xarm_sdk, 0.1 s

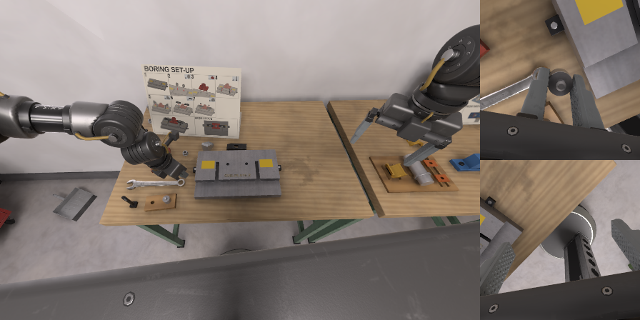R 334 -373 313, 1 0 -100, -64 -77 0, 110. L 458 166 93, 19 -18 -96, -68 -73 0, 25. Base. Camera 121 -8 642, 55 -6 -83, -12 -99 0
right.set_servo_cartesian([333.6, -372.7, 313.3, -179.8, -0.2, -40.0])
right.set_gripper_position(850)
left.set_servo_cartesian([458.1, 165.5, 92.5, 179.8, -15.5, -43.0])
left.set_gripper_position(191)
base.move(0.0, 0.0, 0.0)

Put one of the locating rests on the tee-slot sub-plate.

right.set_servo_cartesian([333.7, -372.7, 313.1, -179.7, -0.2, -40.0])
left.set_servo_cartesian([472.9, 114.4, 98.4, 180.1, -15.9, -40.6])
left.set_gripper_position(4)
